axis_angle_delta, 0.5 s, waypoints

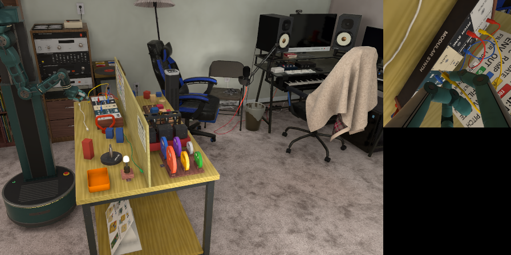R 116 427 950, -13 76 -63, -12 62 78, 19, tips 0 28 103, 12 7 150, -11 6 149. Base. Camera 2300 407 1792, -84 31 -45, 33 94 3

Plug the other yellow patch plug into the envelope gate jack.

position: -1.1 6.4 -2.3; rotation: 0.36 0.76 -0.54 5.8; gripper: 0.4; thumb: 0.0 0.0 0.0; index: -1.3 -0.8 -0.9; middle: 1.1 -0.6 -0.7
base: 0.0 0.0 0.0
